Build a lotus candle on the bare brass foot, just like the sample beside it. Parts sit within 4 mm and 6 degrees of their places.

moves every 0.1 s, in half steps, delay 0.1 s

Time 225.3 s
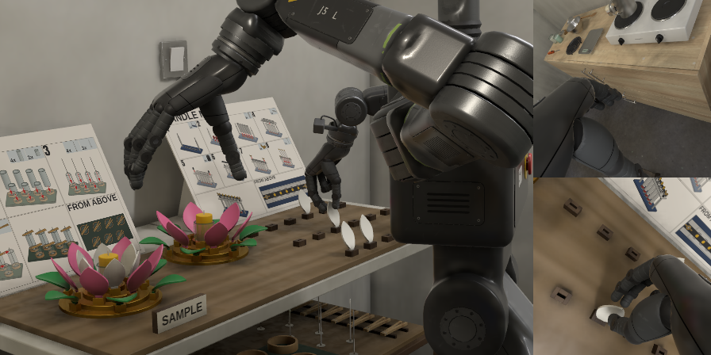C511 R530613724521596482426527561014t515532624i524562626m507562626r490540566l478539560e615546708 L474551500500600500599500517096t515512623i521394624m504394625r487393622l472396602e549526448

R501512497
hold
hold
Rt500503500i500496500m500496500
Rt500505500i500494500m500494500
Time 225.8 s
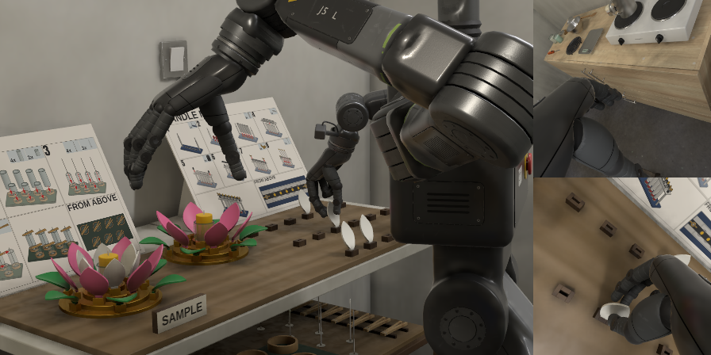C511 R531615724521596482426527561014t515532624i524562626m507562626r490540566l478539560e615546708 L474551500500600500599500517096t515512623i521394624m504394625r487393622l472396602e549526448

Rt500505500i500493500m500494500
Rt500505500i500493500m500494500
Rt500505500i500494499m500494499
Rt500505500
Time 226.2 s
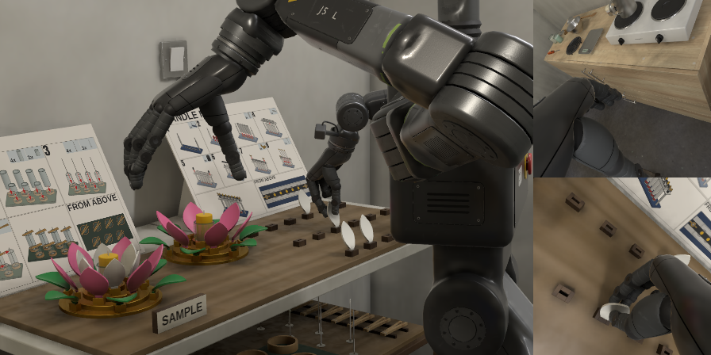C511 R531615724521596482426527561002t515537625i524554626m507555626r490540566l478539560e615546708 L474551500500600500599500517096t515512623i521394624m504394625r487393622l472396602e549526448

Rt500504499i499497499m499498499
Rt501508496i498495498m499497498r500500498l500501498
Rt501512495i498493497m499495497r500500497l501500497
Rr500500497l501501497
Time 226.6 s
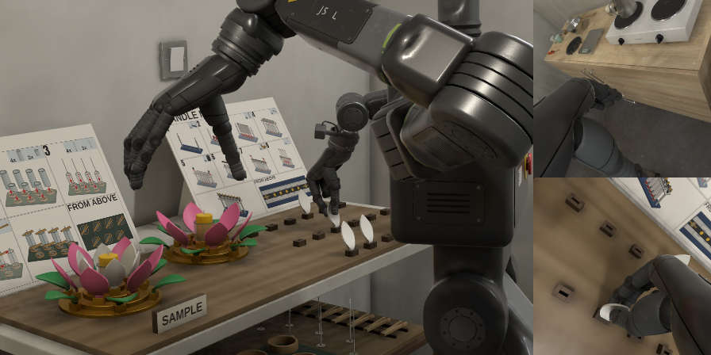C511 R531615724521596482426527561000t515539625i524552626m506553626r490540565l478539559e615546708 L474551500500600500599500517096t515512623i521394624m504394625r487393622l472396602e549526448

Rr500500497l501501497
R497496499r500500497
R497494499i498494498r500500497l500500498
R497488499r500500497l500500498
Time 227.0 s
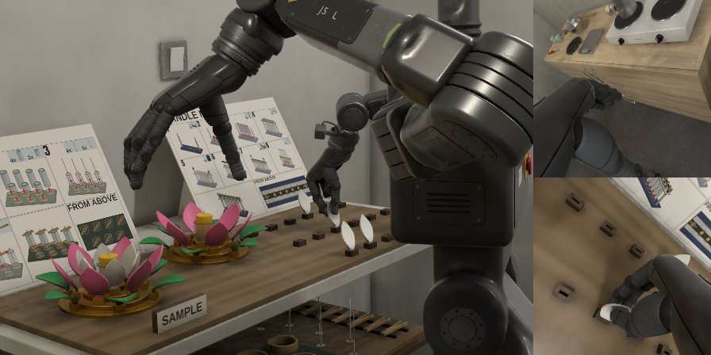C511 R531615724521596482426527561000t515539624i524552625m506552625r490540561l479540556e615546708 L474551500500600500599500517096t515512623i521394624m504394625r487393622l472396602e549526448

R498482501
R498474501r500501498l500501498
R497466499
R497464499
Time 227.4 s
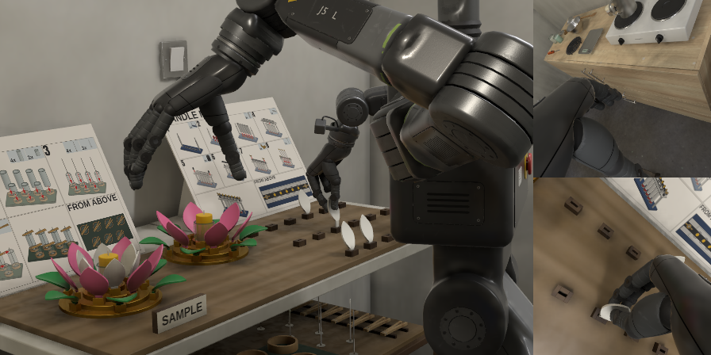C511 R531611724521596482426527561000t515539624i524552626m506552625r490540558l479541553e616546707 L474551500500600500599500517096t515512623i521394624m504394625r487393622l472396602e549526448

R497466499r500501499l500501498
R497478499
R497490499
Rr499501499
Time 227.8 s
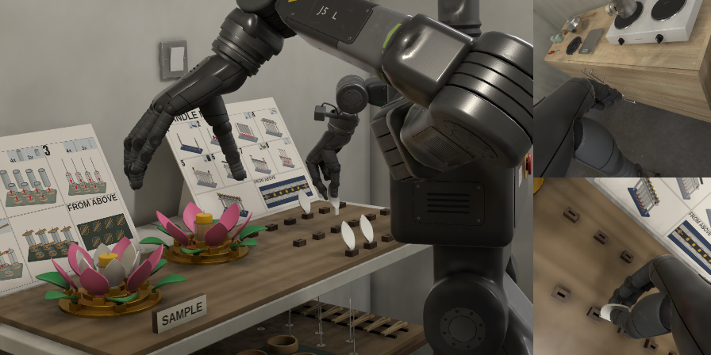C511 R530605724521596483426527561000t515539624i524552626m506552625r490542557l478542551e616546707 L474551500500600500599500517096t515512623i521394624m504394625r487393622l472396602e549526448

hold
hold
R498490501
R498480501
R497464499
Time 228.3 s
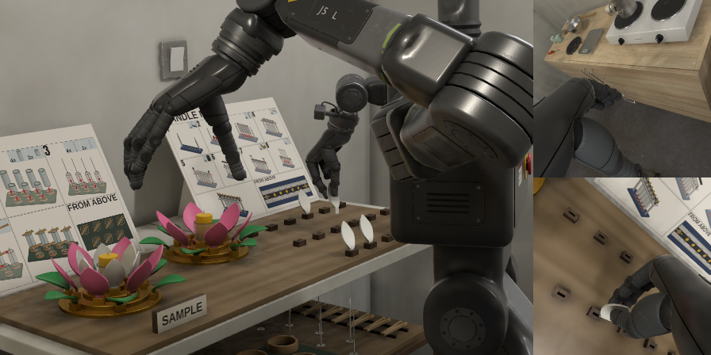C511 R530604724521596482426527561000t515539624i524552626m506552625r490542556l478542551e616546707 L474551500500600500599500517096t515512623i521394624m504394625r487393622l472396602e549526448

R496452498500498500500
R487444492500496500500
R473444485500490500500
R450456474500482500500
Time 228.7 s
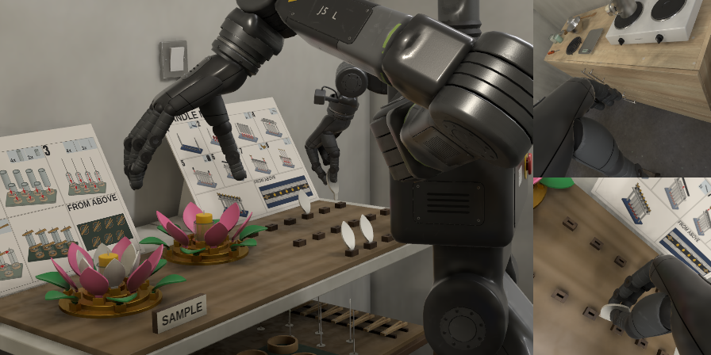C511 R530596723521596483425527560000t515539624i524552626m506552625r490542556l478542551e616545707 L474551500500600500599500517096t515512623i521394624m504394625r487393622l472396602e549526448

R433472466502476499500
R415486454500470500500
R405494447500466500500e417494524
R398500444500464500500e407490520
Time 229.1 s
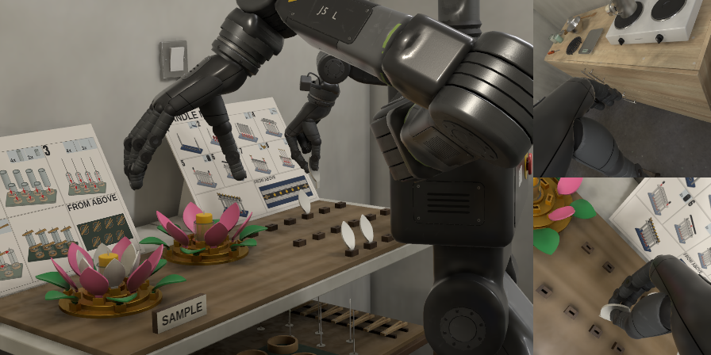C511 R517589717523596487416527547000t515539624i524552626m506552625r490542556l478542551e604545711 L474551500500600500599500517096t515512623i521394624m504394625r487393622l472396602e549526448

R399500446500464500500e404490513
R400500443500462500500e402494507
R401498444498462501500e401492500
R401500444499464503500e401494493
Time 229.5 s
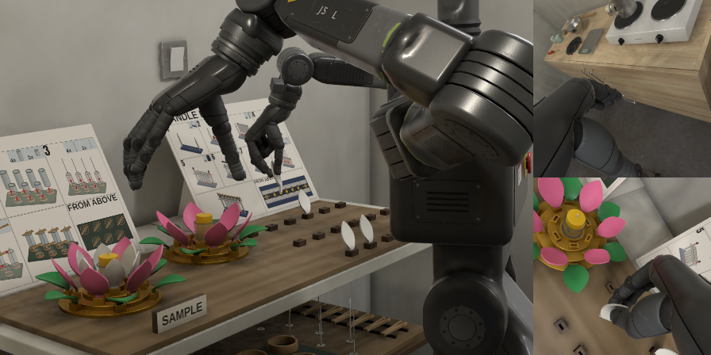C511 R497589705526596493407527524000t515539624i524552626m506552625r490542556l478542551e584543714 L474551500500600500599500517096t515512623i521394624m504394625r487393622l472396602e549526448

R401500444501464502500
R400500443501462502500
R401500444498464501500
R402500446498464501500
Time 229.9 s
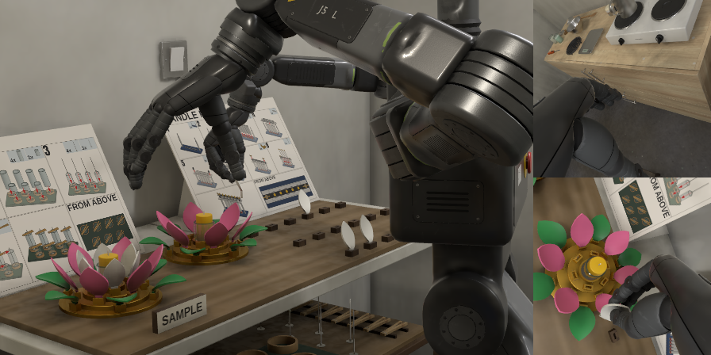C511 R477589694527596500404527498000t515539624i524552626m506552625r490542556l478542551e563543711 L474551500500600500599500517096t515512623i521394624m504394625r487393622l472396602e549526448

R409504449500466500500
R422514457501470502500
R440526466499478503500
R461538478499486503500e464512479
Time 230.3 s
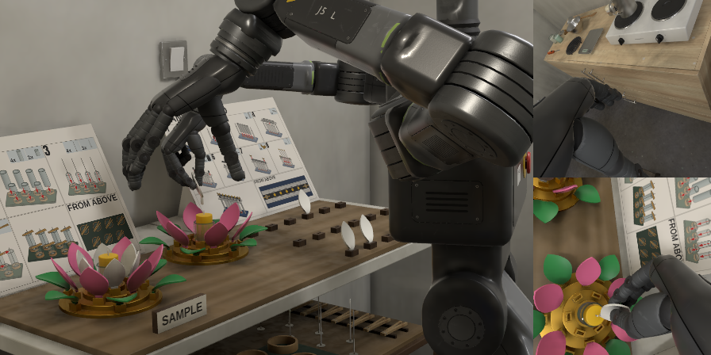C511 R458590684526596506407527475000t515539624i524552626m506552625r490542556l478542551e543544704 L474551500500600500599500517096t515512623i521394624m504394625r487393622l472396602e549526448

R480546489501492502500
R493546497
R498544501
R501534502
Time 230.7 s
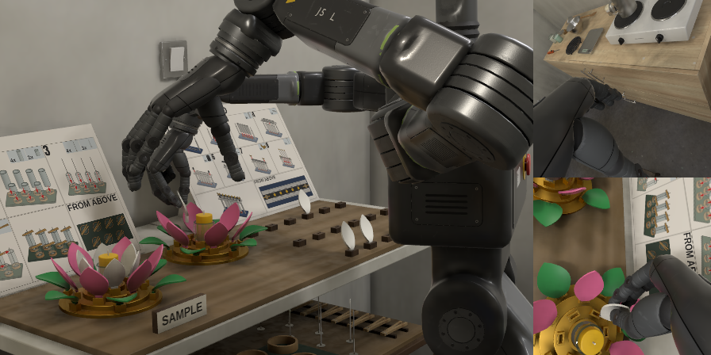C511 R452599680525596509409526468000t515539624i524552626m506552625r490542556l478542551e537547700 L474551500500600500599500517096t515512623i521394624m504394625r487393622l472396602e549527448

R501524502
R501512502
hold
hold
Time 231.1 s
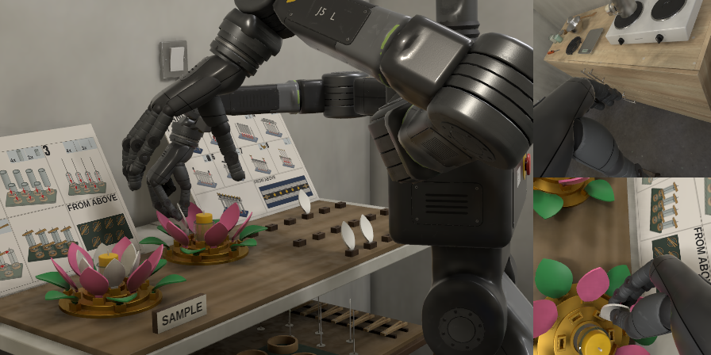C511 R452605680525597509409526468000t515539624i524552626m506552625r490542556l478542551e537550700 L474551500500600500599500517096t515512623i521394624m504394625r487393622l472396602e549526448

hold
hold
hold
R502498503
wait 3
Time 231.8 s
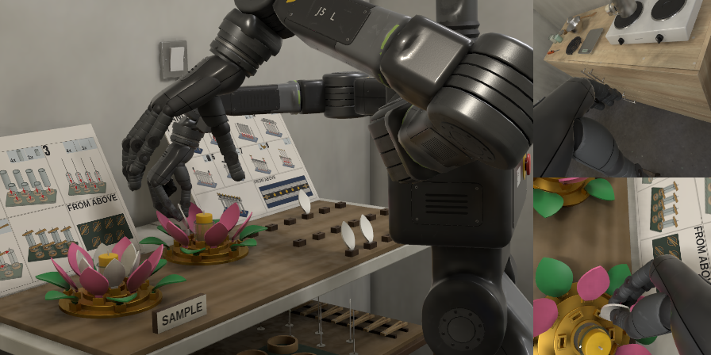C511 R452605681525597509409526468000t515539624i524552626m506552625r490542556l478542551e538550701 L474551500500600500599500517096t515512623i521394624m504394625r487393622l472396602e549526448

R500504500498500501500
R497508499
R497510499497502499500
R498506501t501512496m500496499r500501500
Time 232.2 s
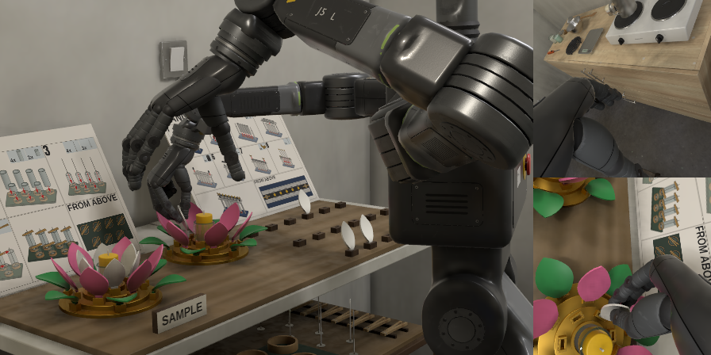C511 R452606680524597508409526468000t515539624i524552626m506552625r490542556l478542551e538550701 L474551500500600500599500517096t515512623i521394624m504394625r487393622l472396602e549526448

R501504502
R503504501
R503506501
R501510502
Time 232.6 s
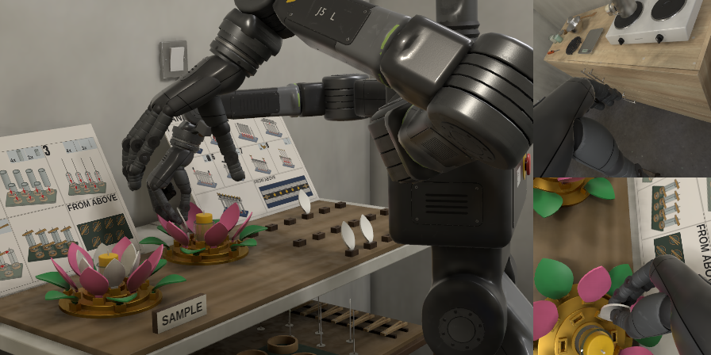C511 R452607680524597507408525469000t515539624i524552626m506553626r490543556l478542551e538551700 L474551500500600500599500517096t515512623i521394624m504394625r487393622l472396602e549526448

hold
hold
hold
R504504502
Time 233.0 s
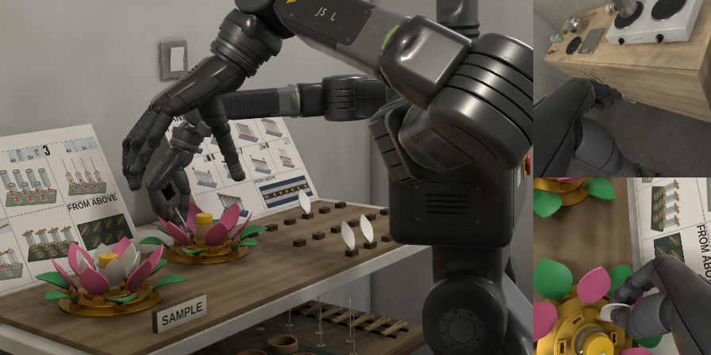C511 R452607680524597507408525469000t514539624i524552626m506553626r490543556l478542551e538551700 L474551500500600500599500517096t515512623i521394624m504394625r487393622l472396602e549526448

R504500502
R504496502
R501492502
hold
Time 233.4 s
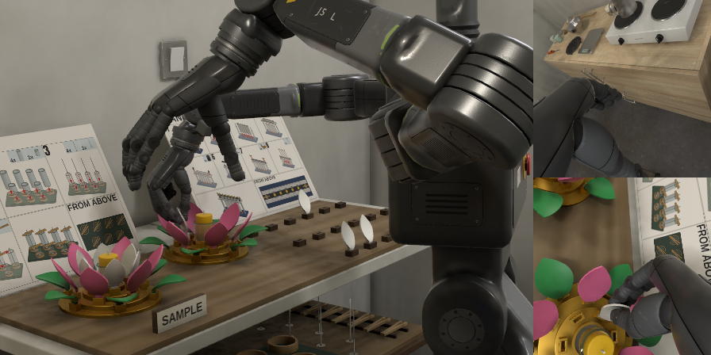C511 R452606680525597507408526469000t514539624i524552626m506553626r490543556l478542551e538551700 L474551500500600500599500517096t515512623i521394624m504394625r487393622l472396602e549526448

Rm500495497
hold
hold
R501498502502500503500
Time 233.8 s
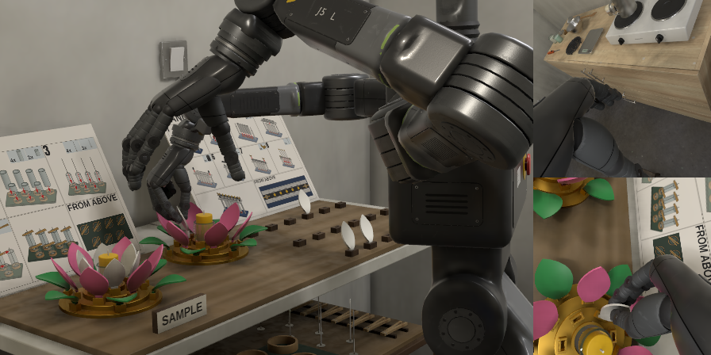C511 R452606680525597507408526469000t515539624i524552626m507553626r490543556l478542551e538551700 L474551500500600500599500517096t515512623i521394624m504394625r487393622l472396602e549526448

R501498502503502508500
R501498502504504509500
R503500501504504509500
R503502501
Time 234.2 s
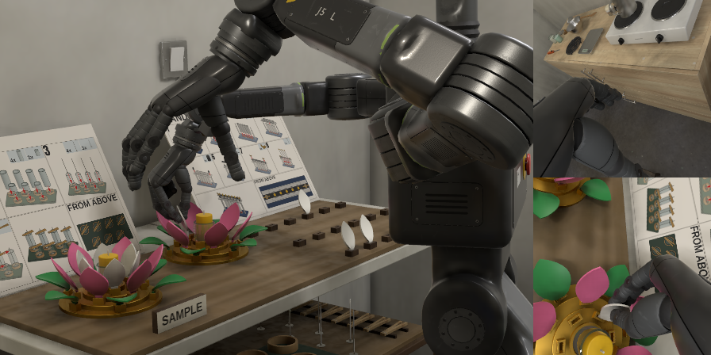C511 R452606680520598509407522471000t515539624i524552626m507553626r490543556l478542551e539551702 L474551500500600500599500517096t515512623i521394624m504394625r487393622l472396602e549526448

R501506502502500503500
R501506502
R501504502500500500500
R501504502
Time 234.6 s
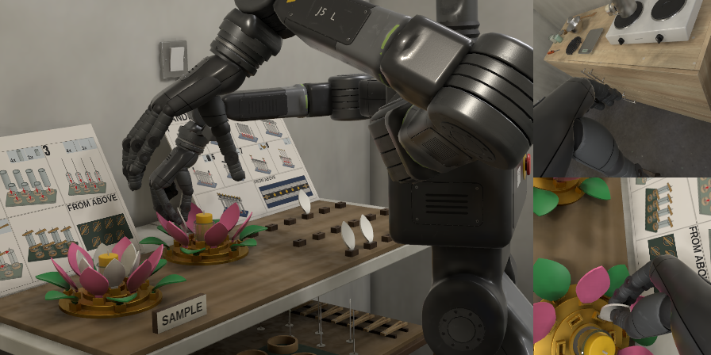C511 R452607680518598510406520472000t515539624i524552626m507553626r490543556l478542551e541551702 L474551500500600500599500517096t515512623i521394624m504394625r487393622l472396602e549526448

R501506502
R500506500t502512496
hold
hold
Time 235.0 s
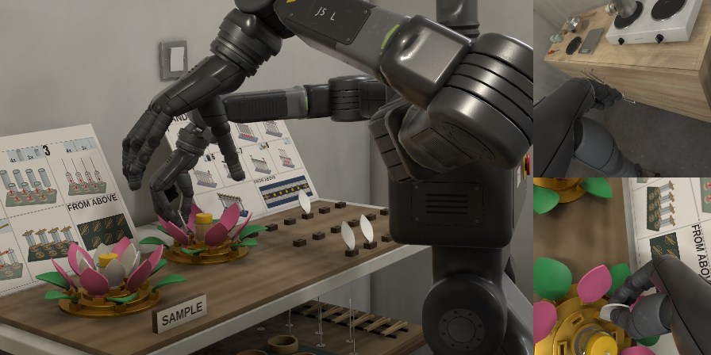C511 R452608680518598510406520472000t515539624i524552626m507553626r490543556l478542551e541552702 L474551500500600500599500517096t515512623i521394624m504394625r487393622l472396602e549526448

hold
R501500502
R501504502497500499500
R501508502
R499508503497500499500t502509497i499496499m499496498
Rt501503499i500499499m500499499
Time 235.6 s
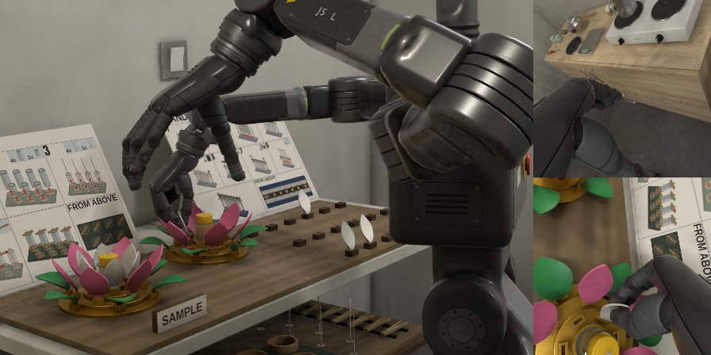C511 R452609680518598509406520471000t515539624i524552626m507553626r490543556l478542551e541552702 L474551500500600500599500517096t515512623i521394624m504394625r487393622l472396602e549526448

Rt500499500i500500499m500501500
Rt500499500i500501500m500501500
Rt500498500i500502500m500502500
Rt500498500i500502500m500503500
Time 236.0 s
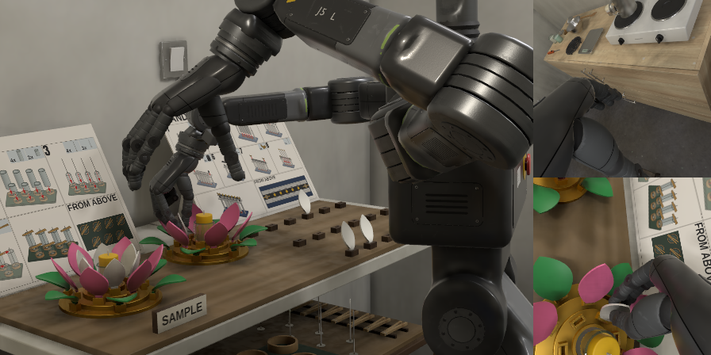C511 R452609680518598508406520471001t515538624i524553626m507554626r490543556l478542551e541553702 L474551500500600500599500517096t515512623i521394624m504394625r487393622l472396602e549526448

Rt500494500i499507500m500507500r500499501l500499501
Ri500508500m500507500r500500503
Rt500497500i500506500m500504500r500499504l501498505
Rr500499503l501499503
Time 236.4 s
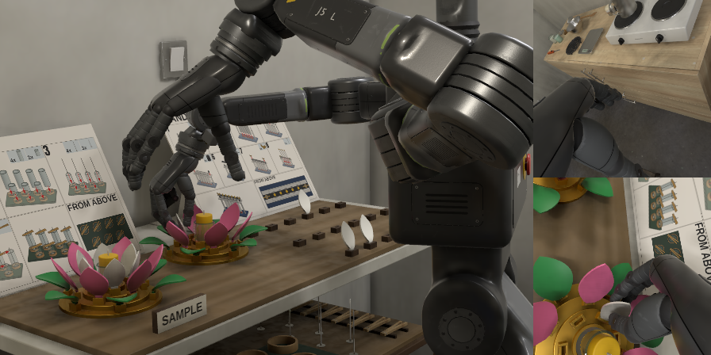C511 R452609680518598508406520471012t515533624i523559626m507561626r490542557l478541551e541553702 L474551500500600500599500517096t515512623i521394624m504394625r487393622l472396602e549526448

Rm499500500r500497504l501499506
R500496500r500498504
R498492501r500498503l500499504
R497482499r500500502e493486497
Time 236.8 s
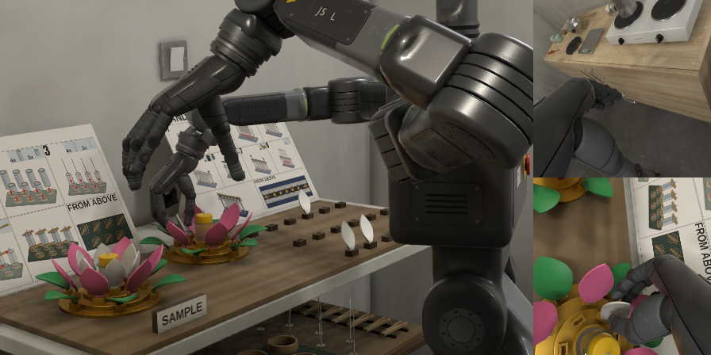C511 R452609680518598508406520471015t515532624i524562626m506562626r490540563l479539558e541553702 L474551500500600500599500517096t515512623i521394624m504394625r487393622l472396602e549526448

R496472501r500500502
R496462501
R498460504500502500500r500501501
R507460517500508500500
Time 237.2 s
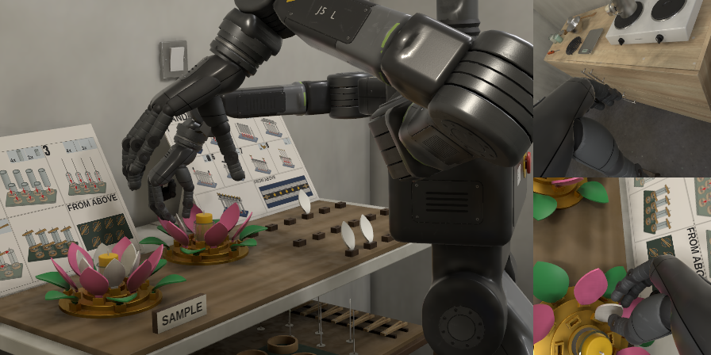C511 R451604680518598508406520471015t515532624i524562626m506562626r490540565l478539559e540550702 L474551500500600500599500517096t515512623i521394624m504394625r487393622l472396602e549526448

R522466536499514498500
R543480558499520498500
R557488575501524497500
R566494588501530497500e568490531
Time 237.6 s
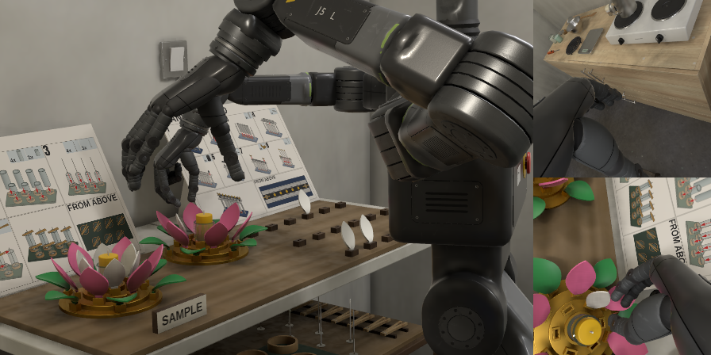C511 R455598686520598506404521480015t515532624i524562626m506562626r490540566l478539559e545547705 L474551500500600500599500517096t515512623i521394624m504394625r487393622l472396602e549526448

R568498592498532497500e568490528
R572500594498532497500e576494525
R572500594499532496500
R568498592499532496500
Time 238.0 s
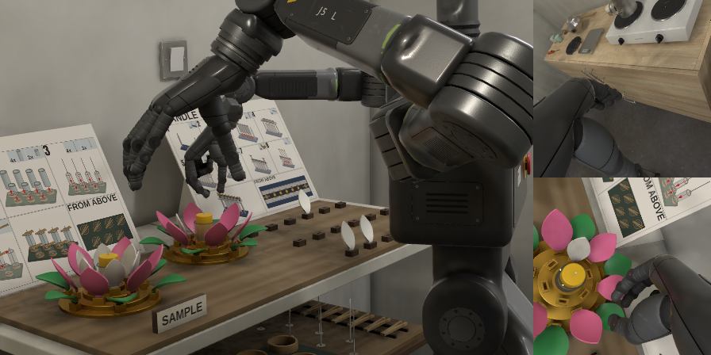C511 R470597705522597501403522501015t515532624i524562626m506562626r490540566l478539559e560546711 L474551500500600500599500517096t515512623i521394624m504394625r487393622l472396602e549526448

R569502593499532496500
R570500595499532498500
R572498594499532498500
R572500594499532496500
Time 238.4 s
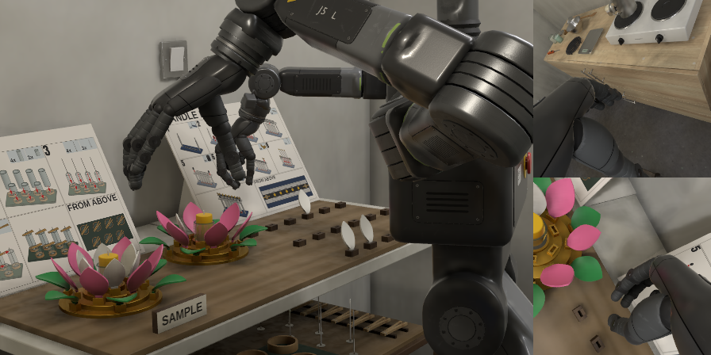C511 R484597724524597495406524523015t515532624i524562626m506562626r490540566l478539559e573546714 L474551500500600500599500517096t515512623i521394624m504394625r487393622l472396602e549526448

R569500593499532496500
R569500593498532497500e536492502
R568500592499532498500
R563504585499530498500
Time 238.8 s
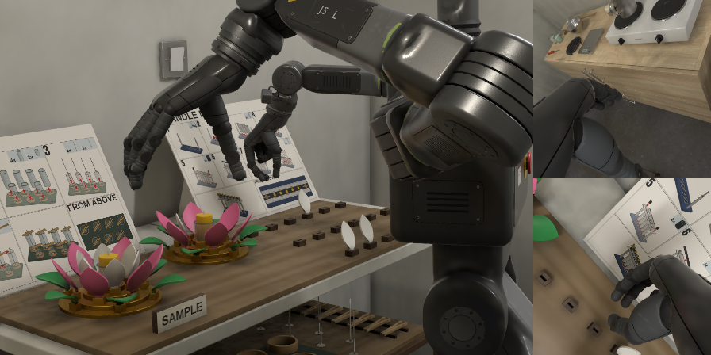C511 R499597743524596488414527543015t515532624i524562626m506562626r490540566l478539559e583546714 L474551500500600500599500517096t515512623i521394624m504394625r487393622l472396602e549526448

R557512572499526498500
R545520554499520498500
R532528536501514497500
R519532516
